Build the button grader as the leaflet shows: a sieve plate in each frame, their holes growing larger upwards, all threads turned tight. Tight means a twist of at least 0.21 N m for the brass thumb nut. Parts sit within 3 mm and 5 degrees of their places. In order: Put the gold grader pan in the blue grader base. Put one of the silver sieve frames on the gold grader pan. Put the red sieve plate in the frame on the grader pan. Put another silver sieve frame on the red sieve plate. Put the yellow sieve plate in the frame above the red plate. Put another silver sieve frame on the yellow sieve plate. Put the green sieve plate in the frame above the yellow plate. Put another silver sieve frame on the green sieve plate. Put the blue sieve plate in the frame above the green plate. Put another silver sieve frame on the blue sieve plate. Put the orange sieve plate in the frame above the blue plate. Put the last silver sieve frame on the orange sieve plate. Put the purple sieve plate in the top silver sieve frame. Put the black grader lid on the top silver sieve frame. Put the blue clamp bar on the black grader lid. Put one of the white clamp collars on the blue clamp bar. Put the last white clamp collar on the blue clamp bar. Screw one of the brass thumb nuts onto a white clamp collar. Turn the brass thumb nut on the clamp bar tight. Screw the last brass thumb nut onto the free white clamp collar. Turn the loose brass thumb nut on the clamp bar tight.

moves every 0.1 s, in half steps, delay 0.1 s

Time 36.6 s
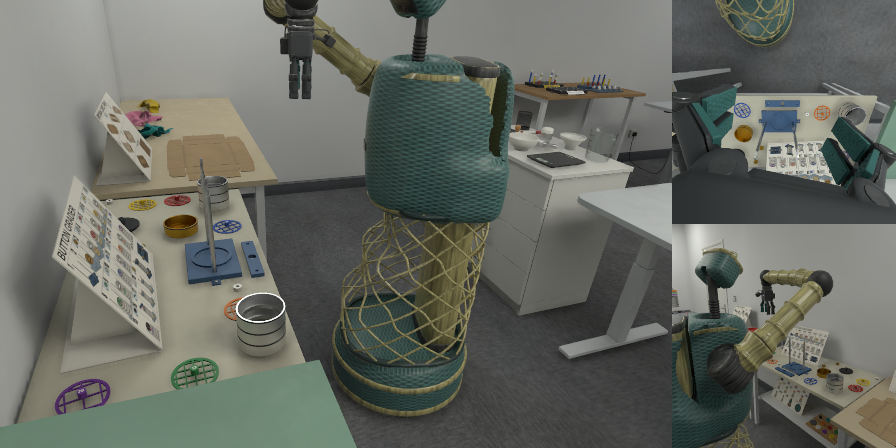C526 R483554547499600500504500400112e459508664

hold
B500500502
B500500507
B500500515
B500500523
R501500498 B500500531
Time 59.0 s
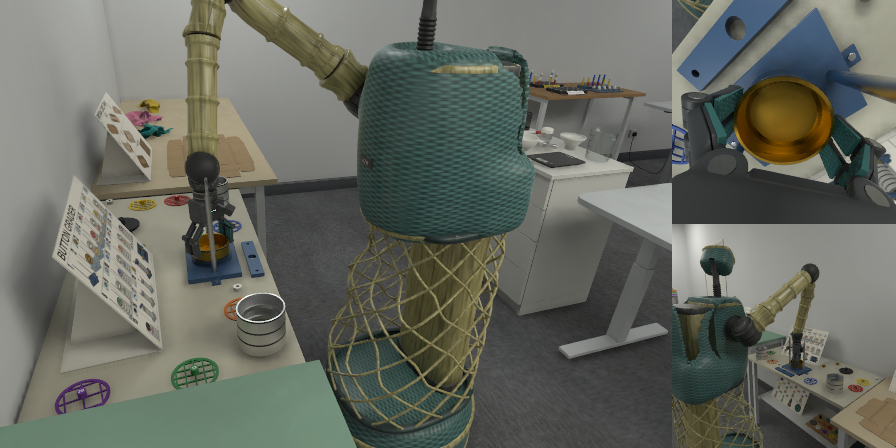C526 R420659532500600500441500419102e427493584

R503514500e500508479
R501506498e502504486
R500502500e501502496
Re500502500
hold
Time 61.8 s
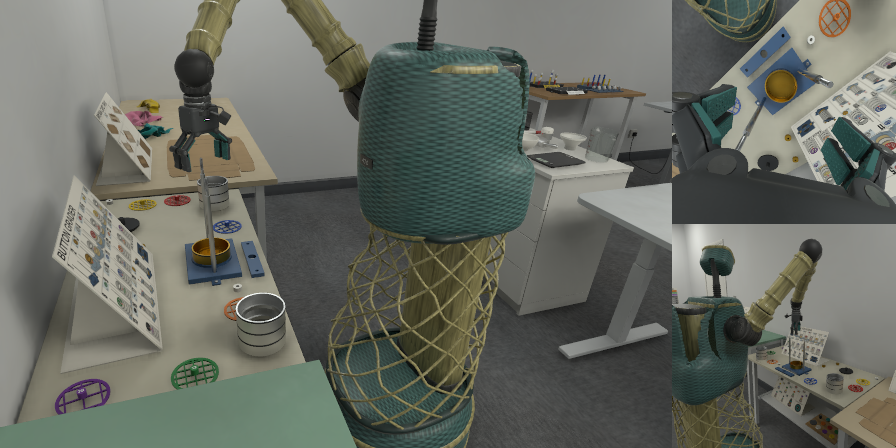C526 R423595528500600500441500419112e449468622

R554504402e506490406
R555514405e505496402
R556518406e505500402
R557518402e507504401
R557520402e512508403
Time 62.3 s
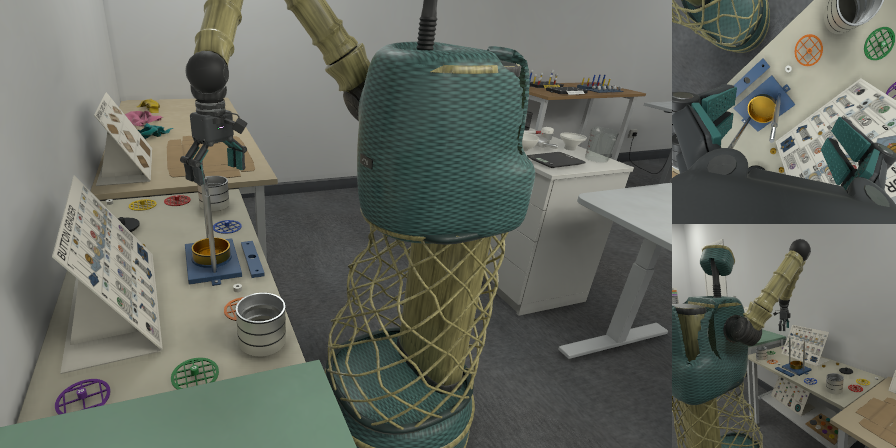C526 R439596501500600501441501419112e452465592

R556520403e515510402
R557522404e516512404
R555526405e516516404
R555534407e516524404
R552542411e512532405
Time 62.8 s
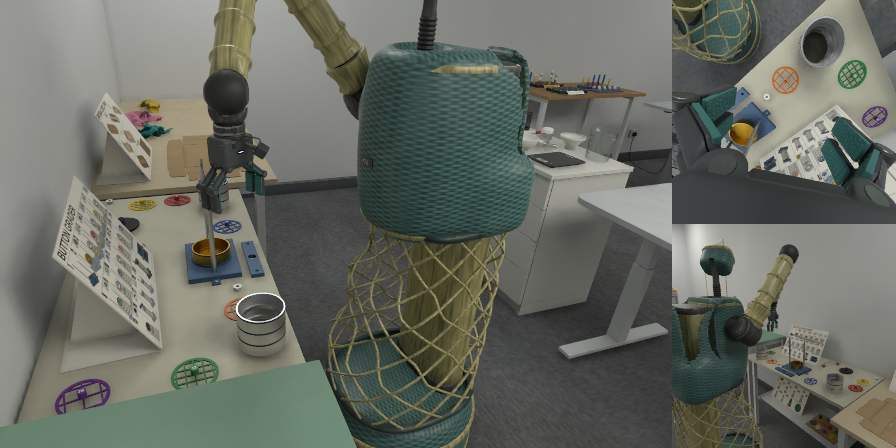C526 R454602475500600501441501419112e457469565

R550552414e490550416
R546564421e486558417
R538578433e493558415
R530590449e480568428
R523596464e476570438
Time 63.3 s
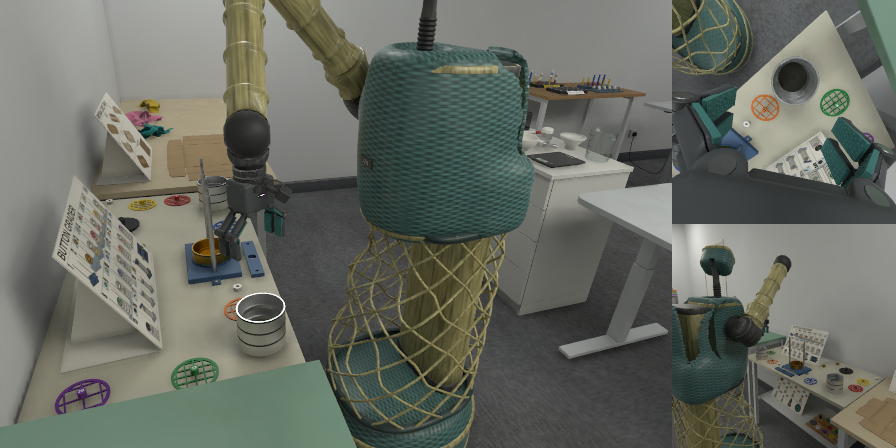C526 R465616456500600501441501419112e456480546

R508582481
R502556494
R503528500
hold
hold
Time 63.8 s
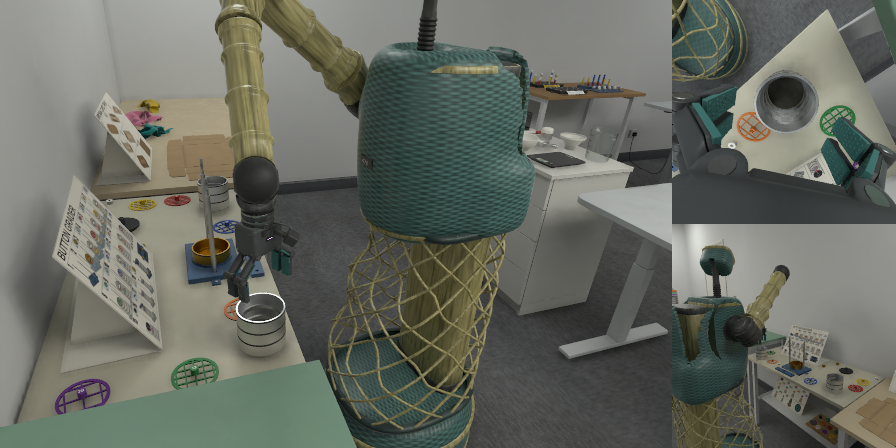C526 R469634451500600501441501419112e453492535

hold
R500500500
R500504500
R498524499
R497548497e502524473
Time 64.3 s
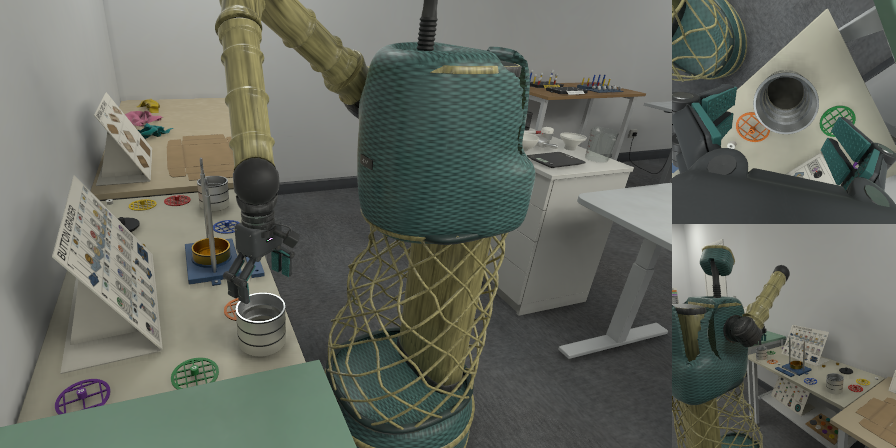C526 R469636451500600500441500419112e452493534

R495564496e495538469
R497566497e474552478
R497554500e473548485
R499538502e488530487
R502520501
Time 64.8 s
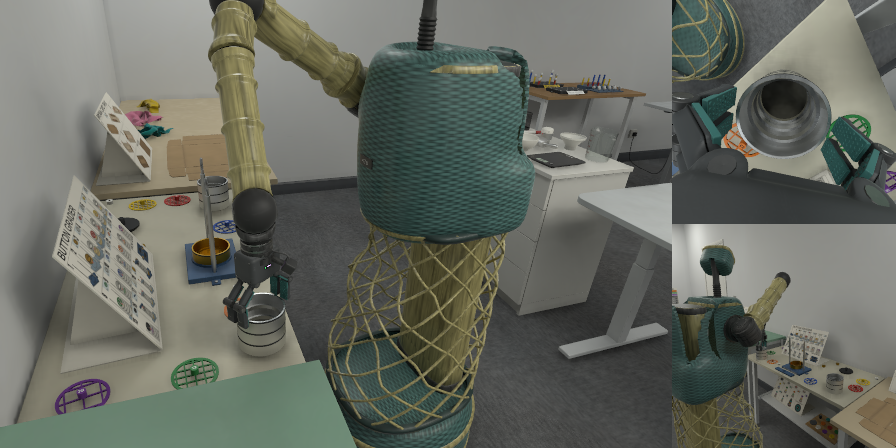C526 R467650450501600500441501419112e449503529

hold
R500500500
hold
R500500500500500500460
R501498498500500500460
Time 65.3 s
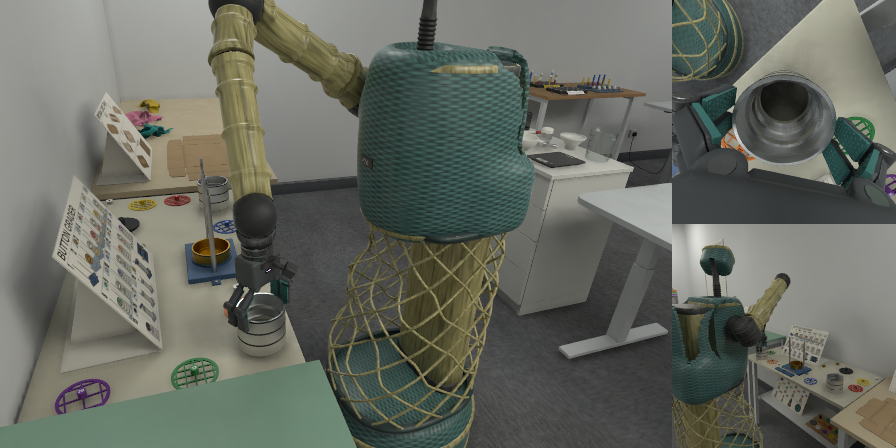C526 R468652450500600500441500419112e448504528

R500498500500500500460
R500500500500500500460
R500500500500500500490
R501498498500500500490
R500492500500500500490
R500474500
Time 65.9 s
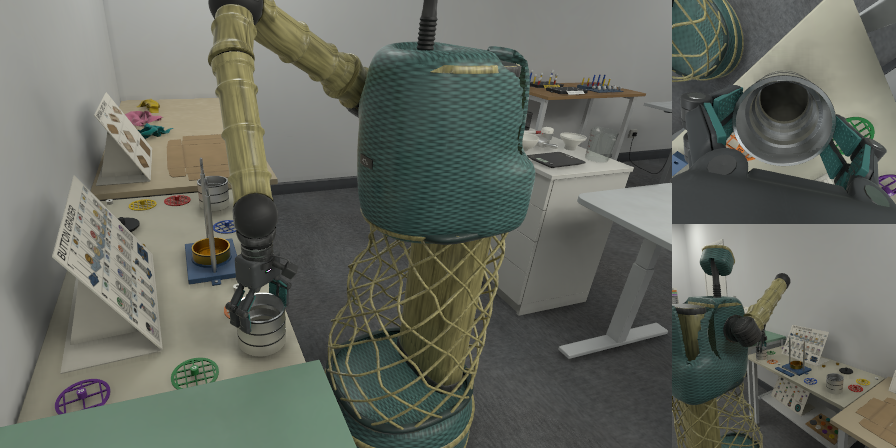C526 R468651450500600500441500419102e448504528

R499452504
R495424512e502454541
R492406519
R481398531
R474402543e488442582
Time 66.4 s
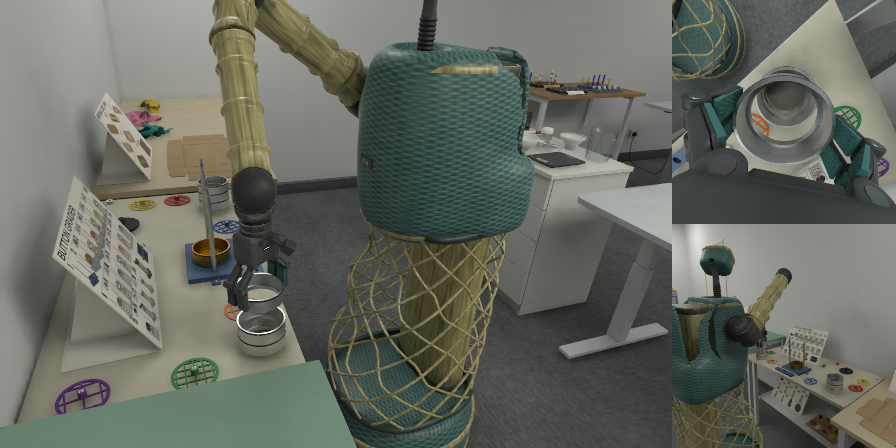C526 R466634453500600500441500419102e447492541

R466410555
R464418564
R460426571
R457434576e487462599
R453440581e491466600
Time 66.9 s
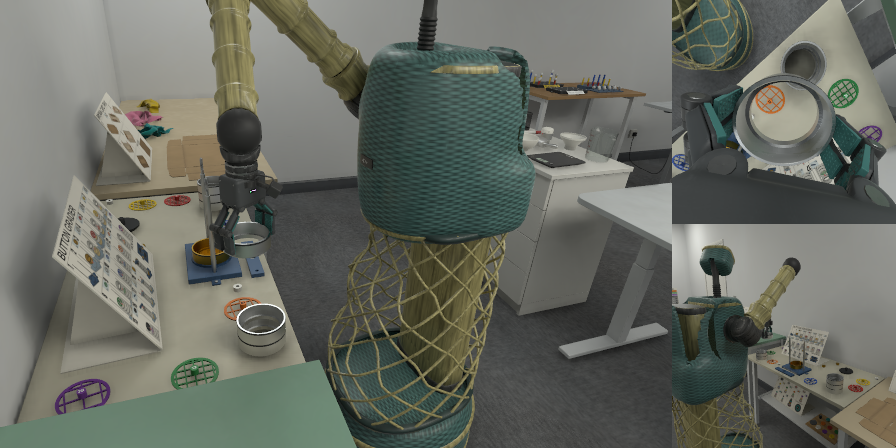C526 R457611469500600499441500419102e443480567

R453444583e489472603
R452448585e489478606
R450452586e492484606
R449454588e493488607
R449454588e496492610
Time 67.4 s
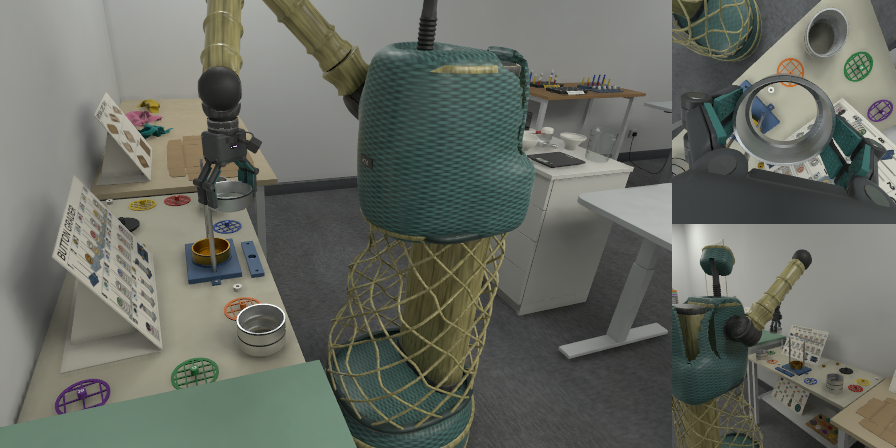C526 R445599489500600500441500419102e441475590

R449456588e500496608
R449456588e503500608
R449454588e506502607
R449458588e509506604
R448472589e508512599
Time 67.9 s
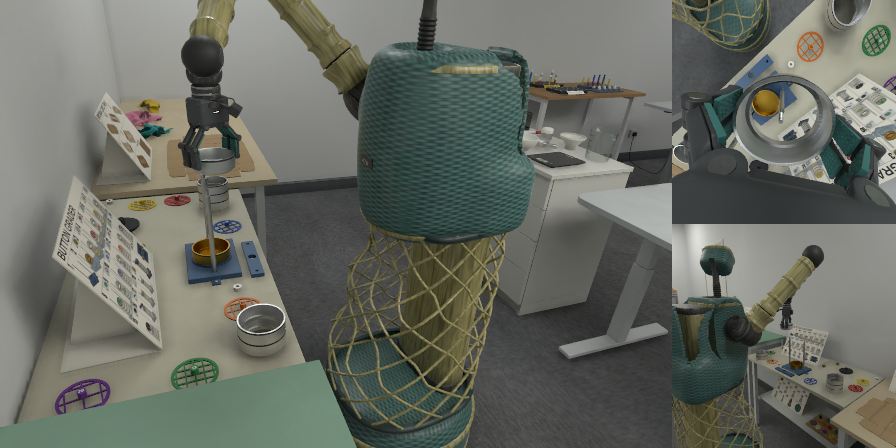C526 R430585515500600499441500419102e442474626

R449492588e503520589
R461536564e490524552
R479580537e477526509
R491606514e467528477
R497610503e463528463
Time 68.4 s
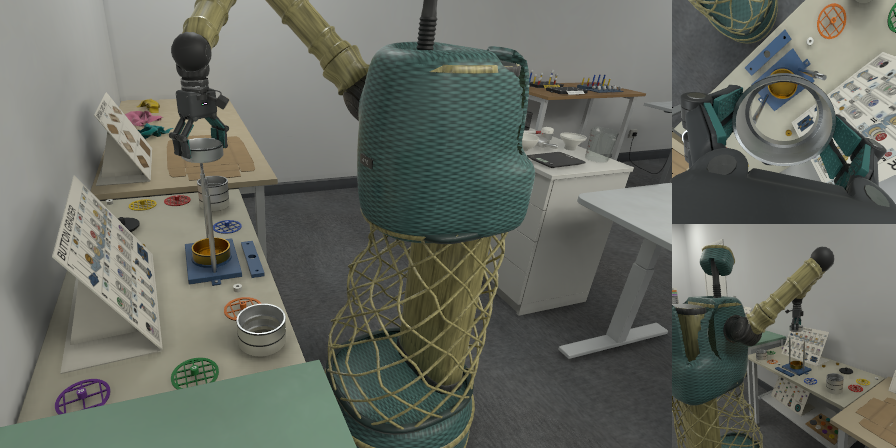C526 R421591532500600500441500419102e440480637

R500610503e462528458
R500608503e462532455
R500608500e460534451
R501608498e462536446
R503608500e461540444
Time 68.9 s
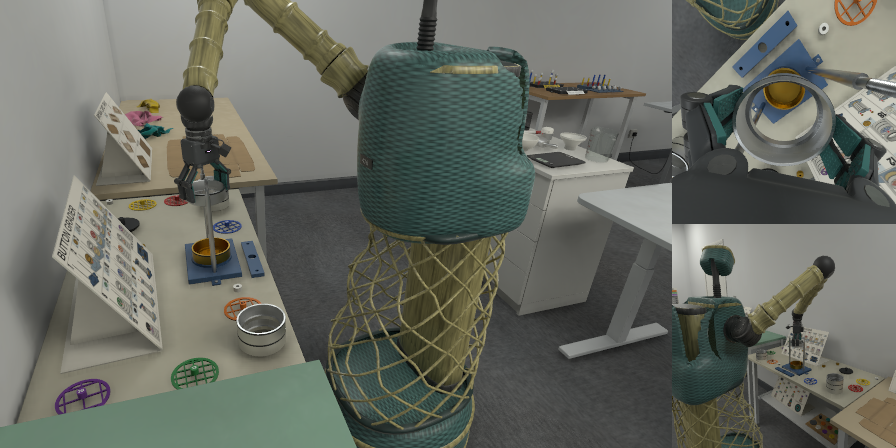C526 R420621532500600500441501419102e429488626

R502602501e464542446
R502580501e472534455
R502554501e482524469
R501524498
R501506498
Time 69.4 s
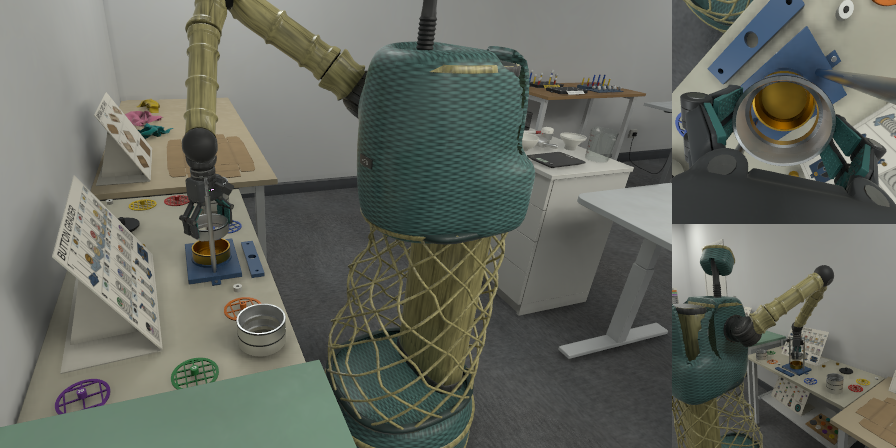C526 R420645532500600500441500419102e421498612

hold
hold
R499518502
R499534502
R500540500
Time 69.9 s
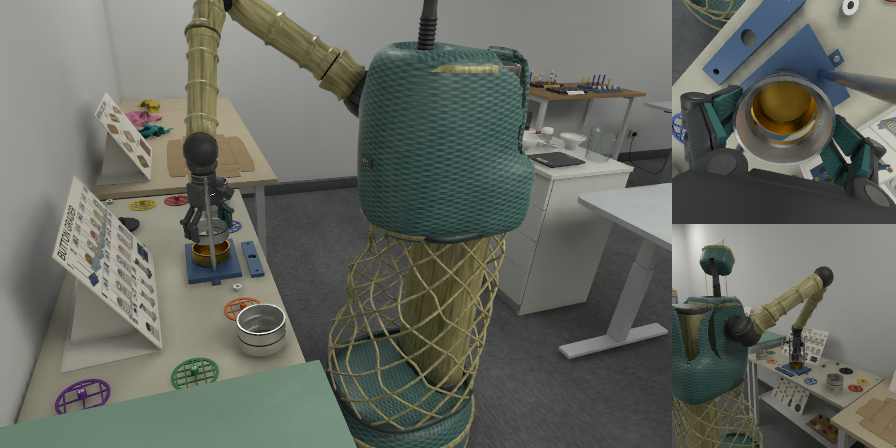C526 R420648532500600500441500419102e420499611

R498532499
R501522498
R503514500
R502508501
hold
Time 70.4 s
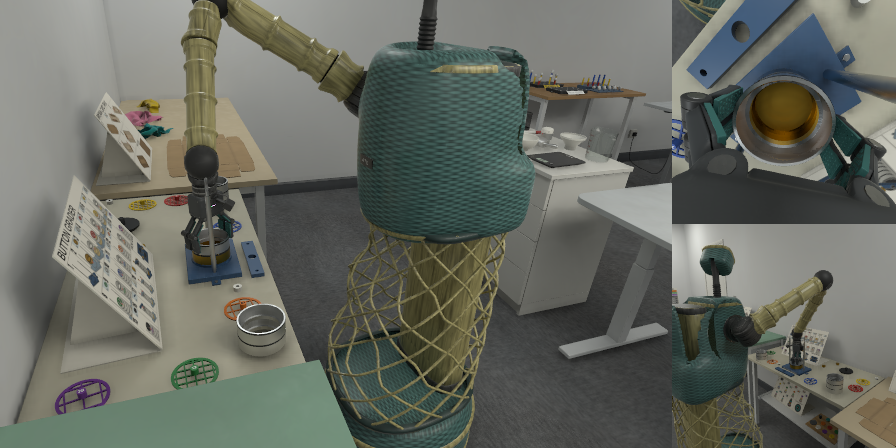C526 R420655532500600500441500419102e417503607

R500500500
hold
R500500500500500500510
hold
hold
R501500498
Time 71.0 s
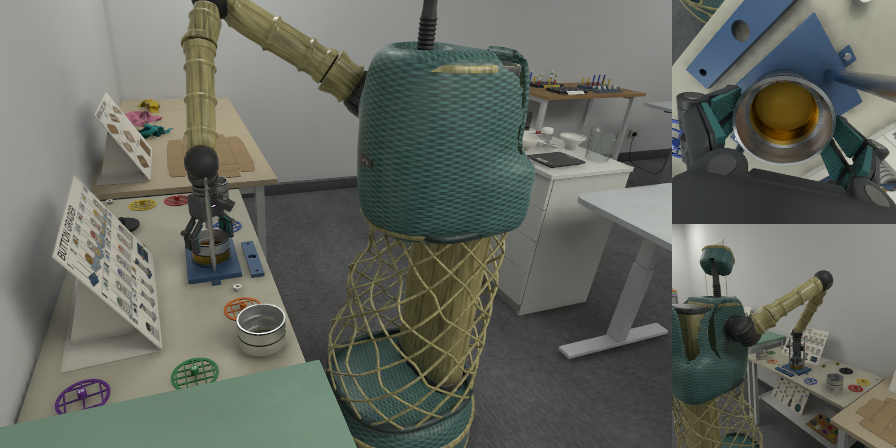C526 R420655532500600500441500419112e417503607

hold
hold
hold
R500476500
R500448500
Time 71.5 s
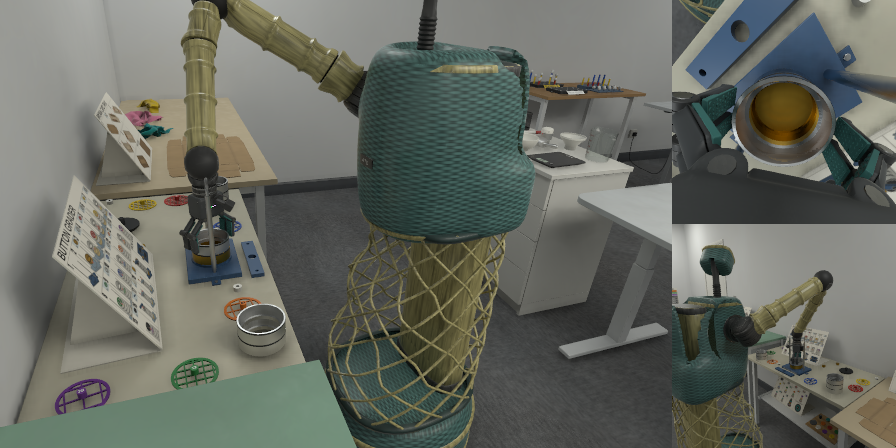C526 R420654532500600500441500419112e418503608

R500416500e529456543
R501398498e537450552
R500390497e539450559
R500388497e539456559
R500388500e540460558
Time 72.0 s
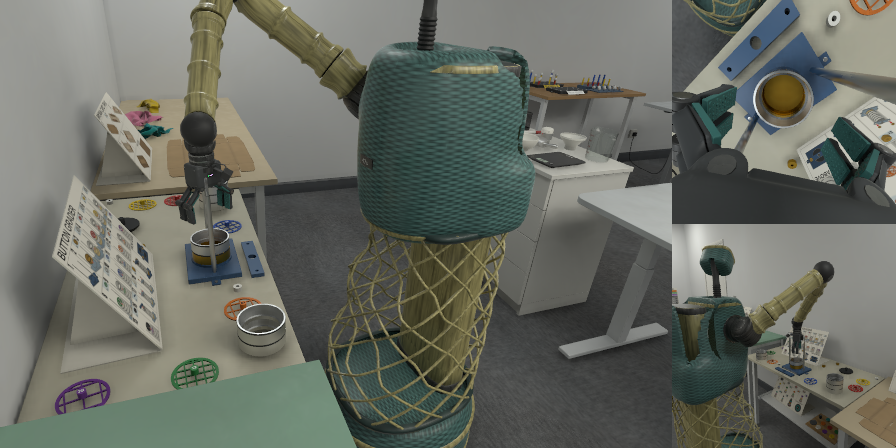C526 R420627532500600500441500419112e427490622

R500388500e540464555
R500388500e538466551
R497390500e538468548
R490398515e537476555
R480412533e534488568
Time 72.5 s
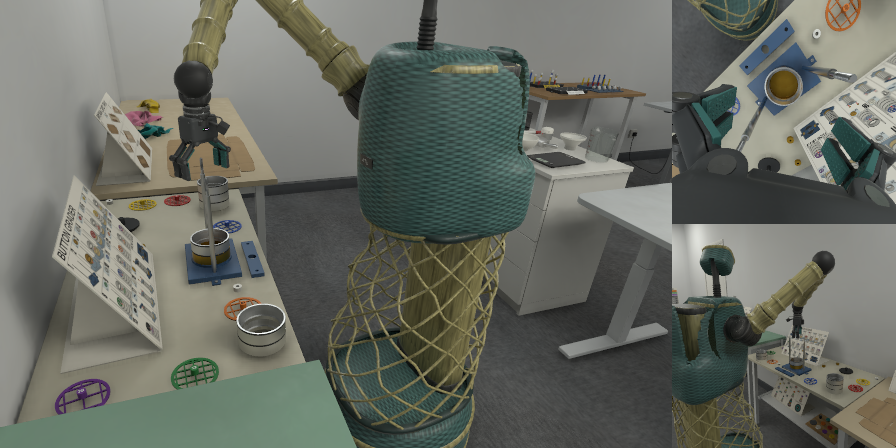C526 R420601533500600500441500419112e436483634

R465452562500504500500e523506578
R453492586500508500500e515524584
R448522595501510498500e510534582
R447534594501512498500e506536573
R448538592502516501500e507536569
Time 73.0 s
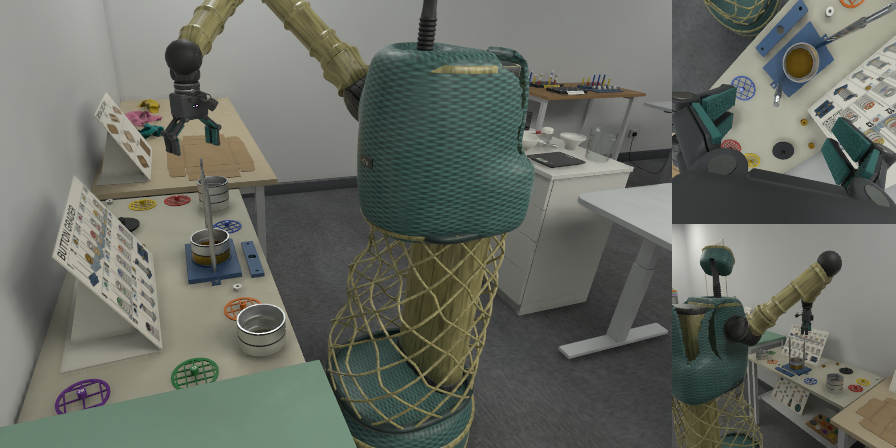C526 R409594552501600499437500422112e442486655

R450540594502516501500e508538567
R450540594502518501500
R448540592502518501500
R448540592502518501500
R450538594503518500500
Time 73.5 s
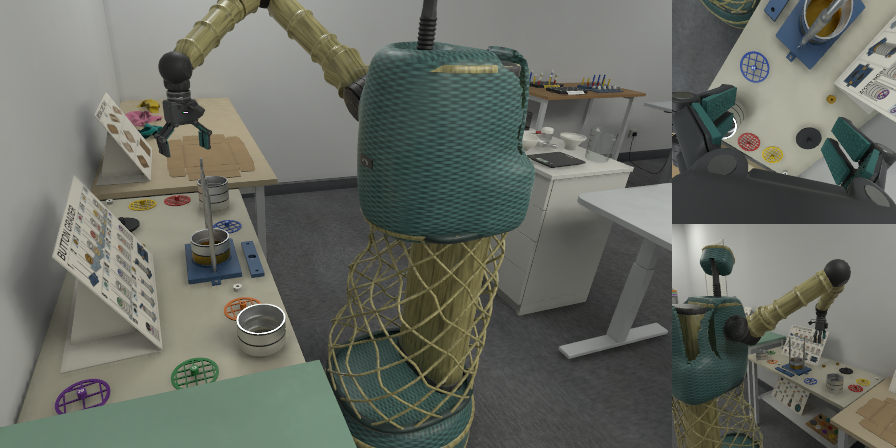C526 R394606579500600499424500435112e445499677

R450538594503520500500
R448538592502520501500
R449538591503518503500
R451538592503516503500e515534539
R451542592502516501500e513534534
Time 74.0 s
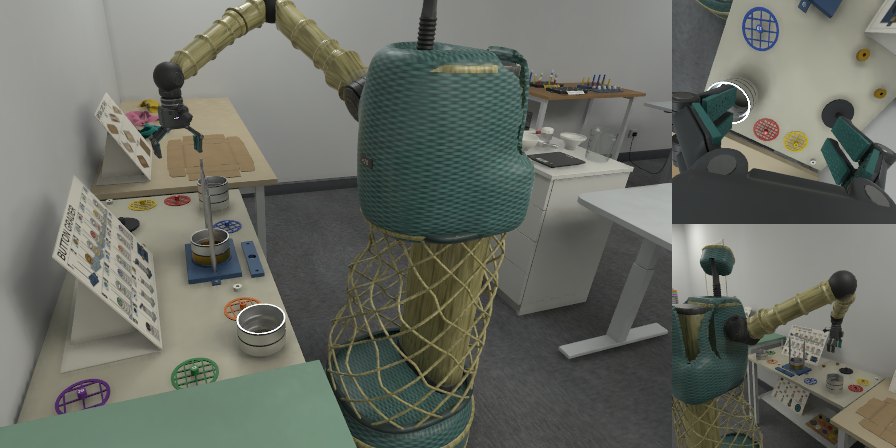C526 R380616604500600499415500448112e449511691

R449546591502516501500e510538532
R452554588502514501500
R456562583502512501500
R459572576502508501500
R464582567
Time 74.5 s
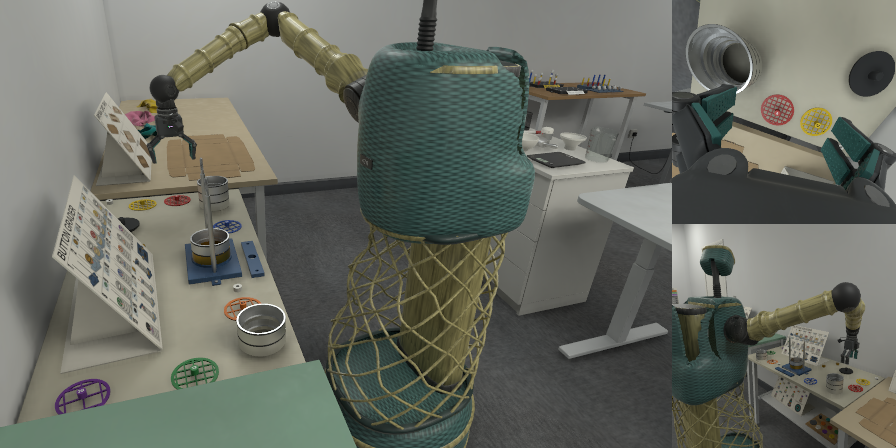C526 R369629625501600499409500458112e450520698

R472590552503502503500
R479594537
R489578519
R498556509
R502528504
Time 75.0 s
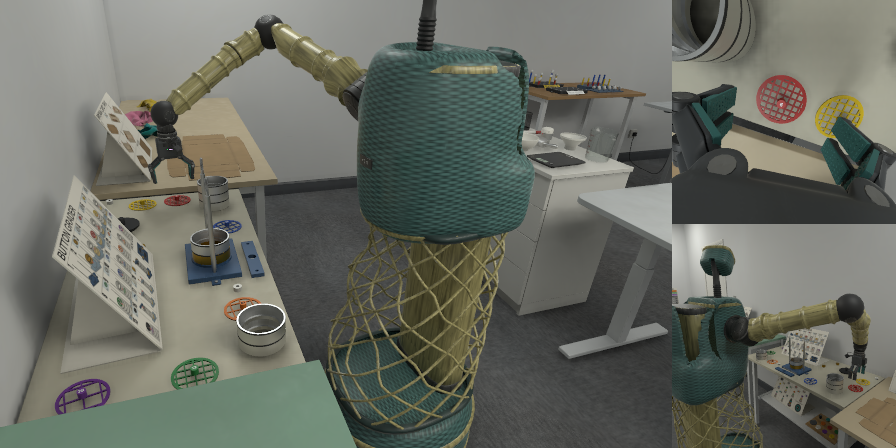C526 R363651635500600500409500459112e445531698

R501508498
R501498496500500500500
hold
hold
R500500500
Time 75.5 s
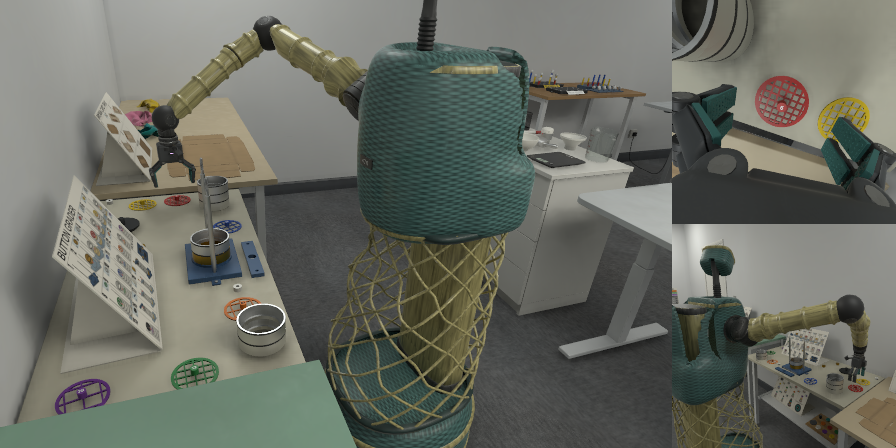C526 R363653635500600500409500459112e444532697

hold
R500508500500500500460
R502522501500500500460
R502536504500500500460
R502542504500500500460
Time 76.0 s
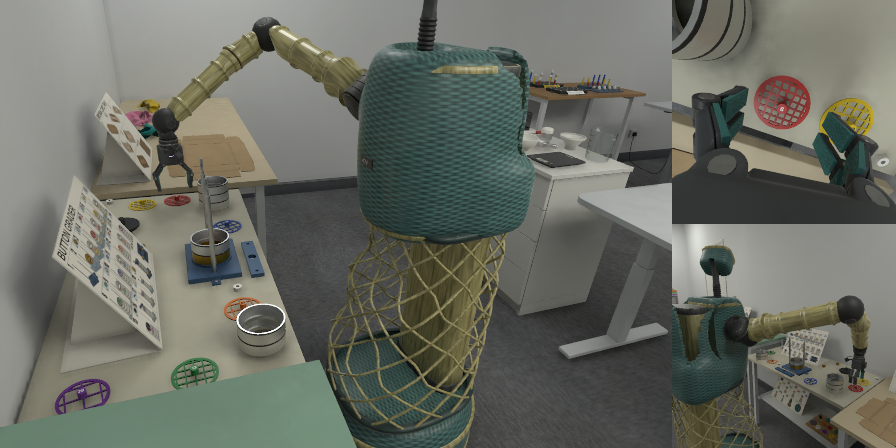C526 R363657636500600500409500459081e443533697

R503540503500500500471
R503532500
R503520500
hold
hold
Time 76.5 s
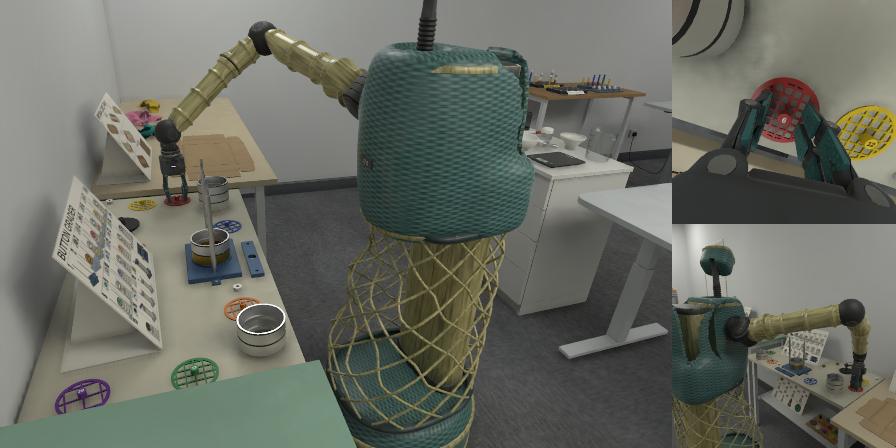C526 R363666636501600500409500459042e440536695

hold
hold
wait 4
R501498498502500501460
R501498498502500501460
R501496498500500500460
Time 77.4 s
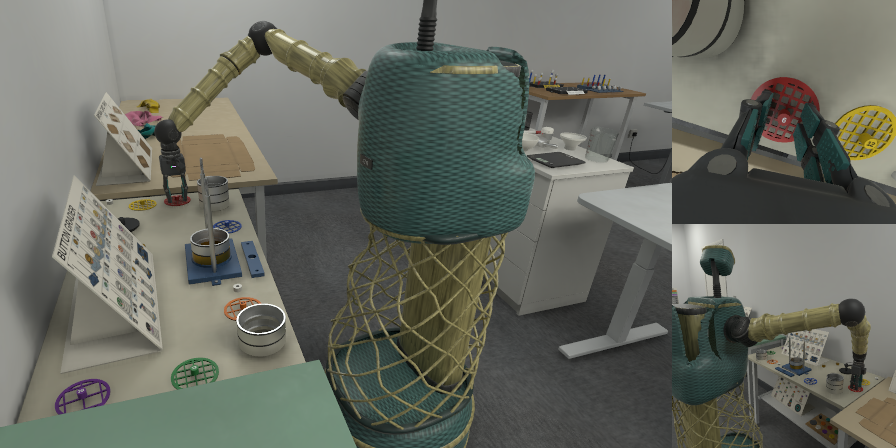C526 R363665636500600500409500459021e440536695

hold
hold
hold
hold
R501496498
R501484498e504490501
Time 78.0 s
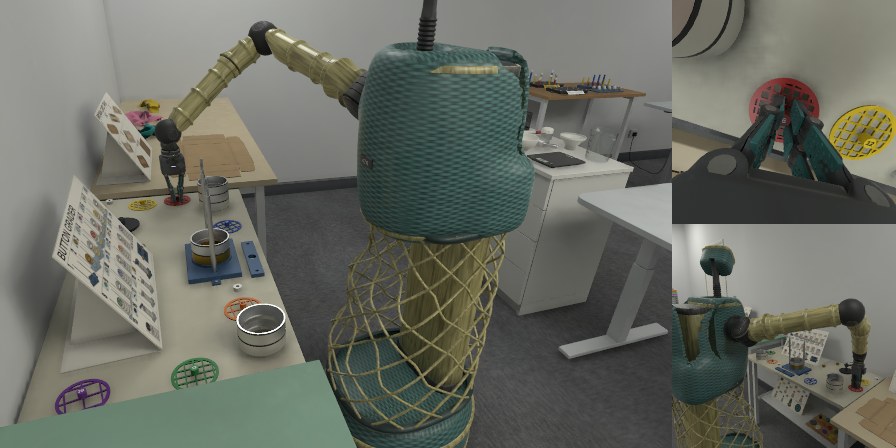C526 R363665636500600500409500459011e440536695

R501464498e512486508
R501438498e522478514
R501412498
R502394494
R505390488
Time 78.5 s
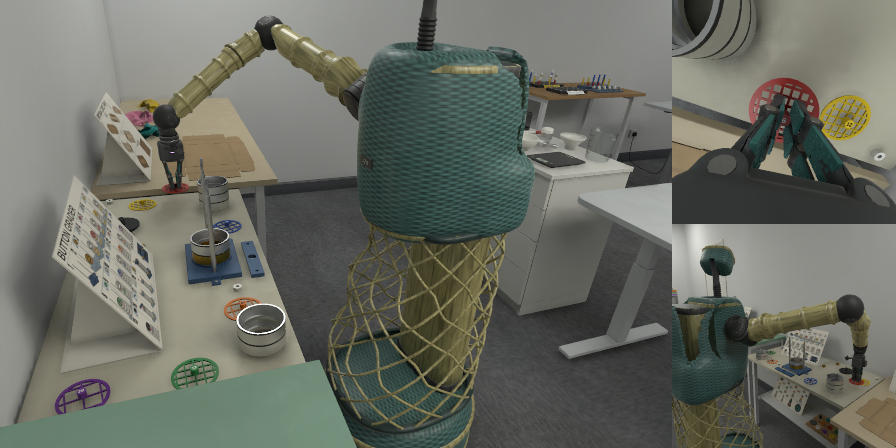C526 R364647636500600500409499459011e447530700

R512394476
R520398461
R527406447
R535416438500498500500
R541424427498494499500
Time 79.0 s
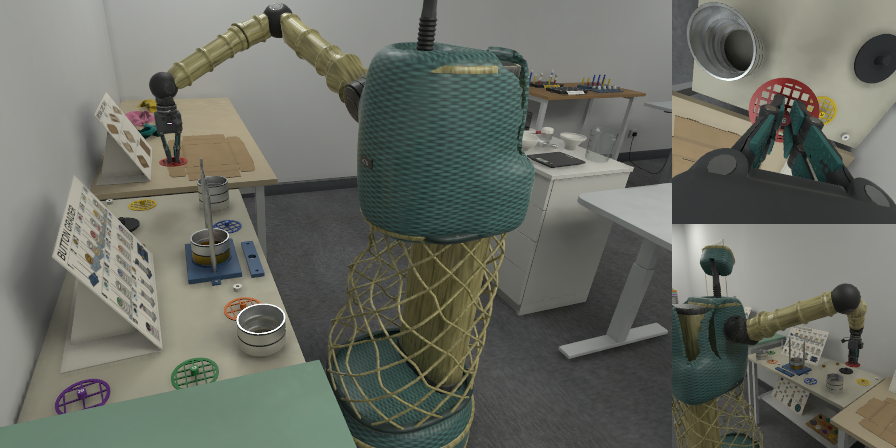C526 R369621625499600500409499458011e453519699

R543434421500490497500
R544442414501488498500
R547450411500486500500e493452462
R549456411498484499500e491456461
R551460409498484499500e488460458
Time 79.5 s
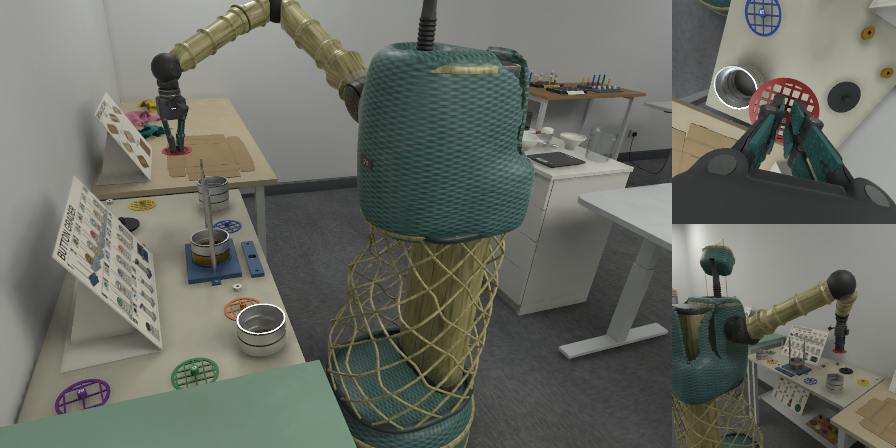C526 R382606603500600501415500448011e452506690

R549464405498482499500e485460456
R549466405498482499500e485460450
R552466405498482499500e484460447
R552466405497480500500e486462446
R550466406498480499500
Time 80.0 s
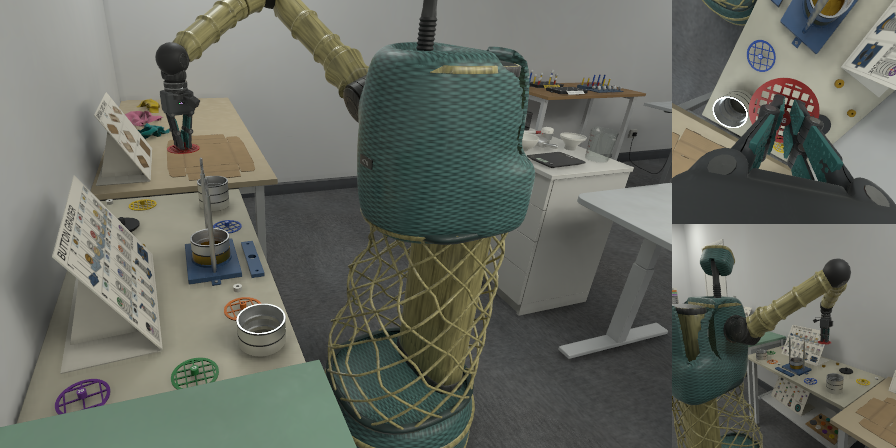C526 R394598581500600501423500436011e449497679

R548466407498482499500
R549468405498484499500
R552468405498484499500
R552466405498484499500
R550466404497486500500e492462425
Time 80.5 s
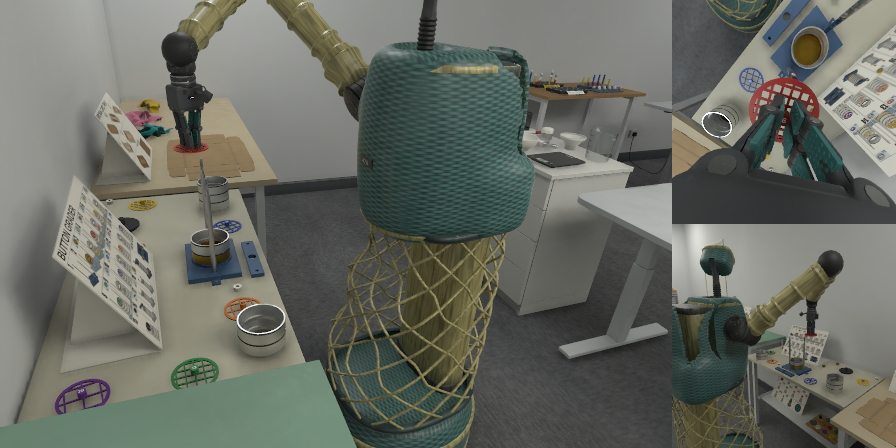C526 R407589556500600501435501424011e445486662

R549478405497488500500e492464420
R549498405498490499500e486472415
R540532421498494499500
R524572450
R511598478
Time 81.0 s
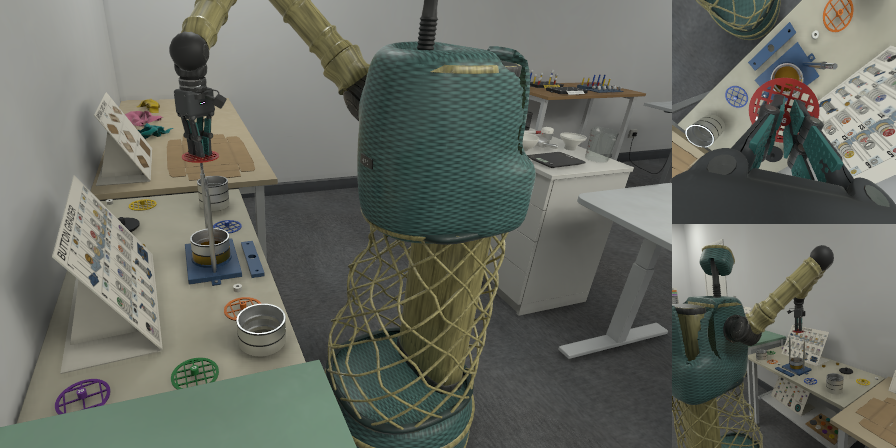C526 R419590534500600501441501419011e442478640

R502610494
R501612498e462530455
R503612500e463530448
R500608500e462534446
R500606500e462538446
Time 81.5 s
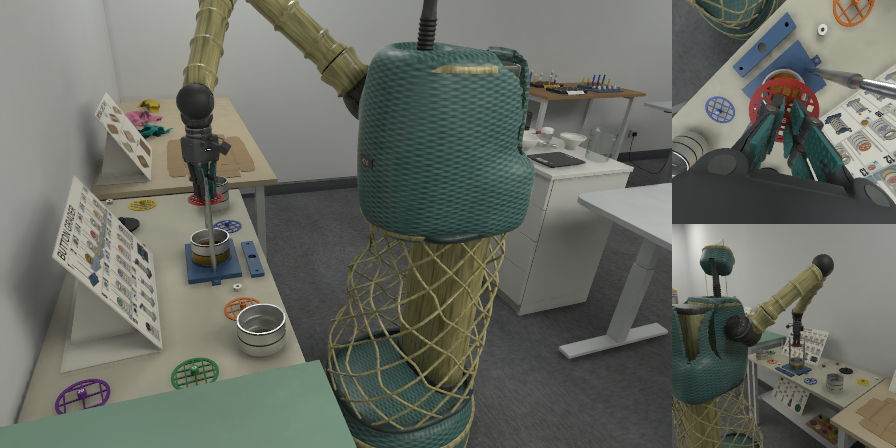C526 R420622532500600500441500419011e430487624

R500594503e468536452
R502570501
R503540500
hold
R500502500
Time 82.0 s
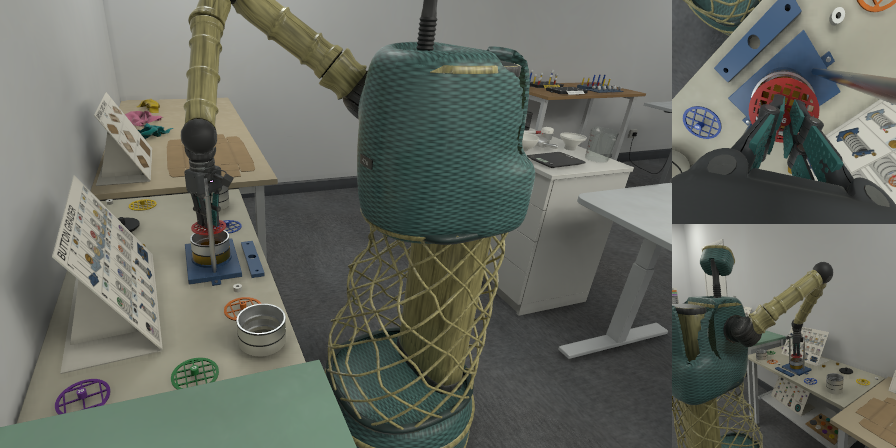C526 R420638532500600500441500419011e424493615

hold
R500500500
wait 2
R500516500
R500534500
R500540500
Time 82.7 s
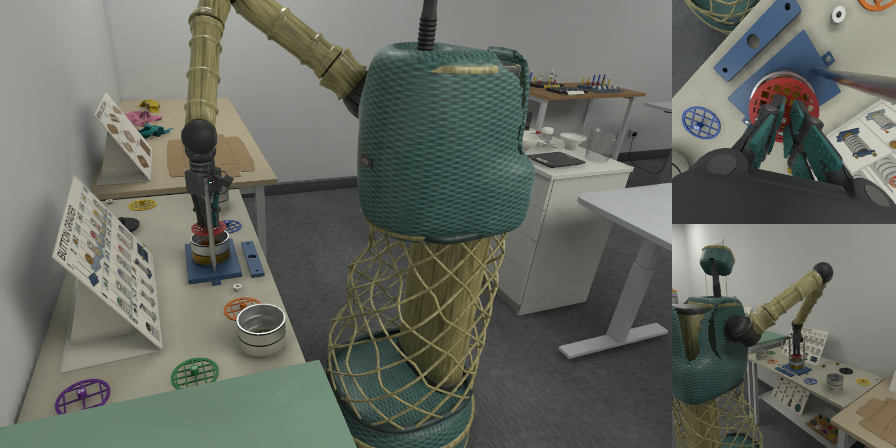C526 R420639532500600500441500419011e423494615

R501538498
R503534500
R502532501
R500526500
R500518500
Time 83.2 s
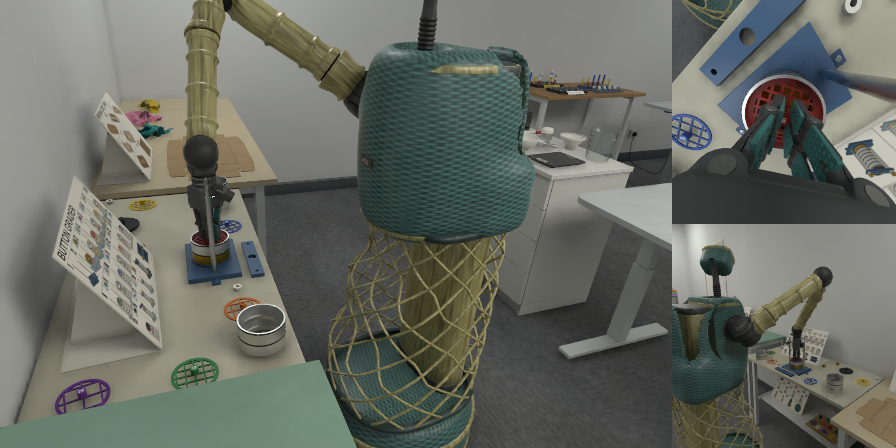C526 R420650532500600500441500419011e419500608

R500508500
hold
hold
hold
R501500498500500500510
R501500498500500500506
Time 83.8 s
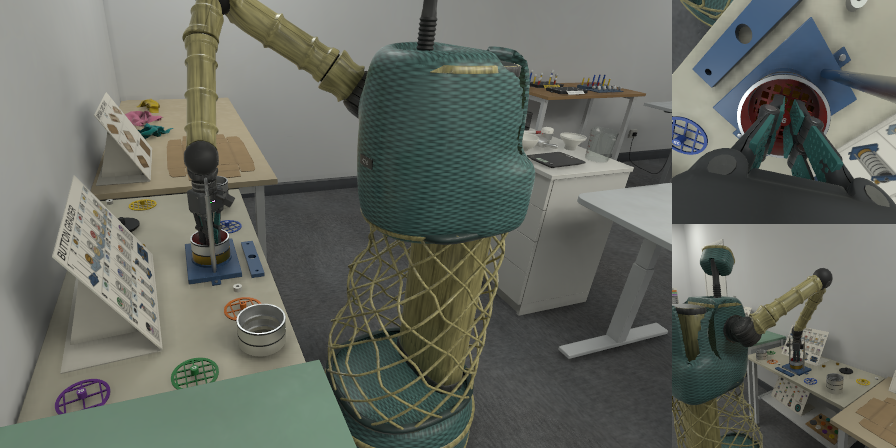C526 R420652532500600500441500419011e419501608

hold
hold
hold
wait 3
R500500500e502496494
hold
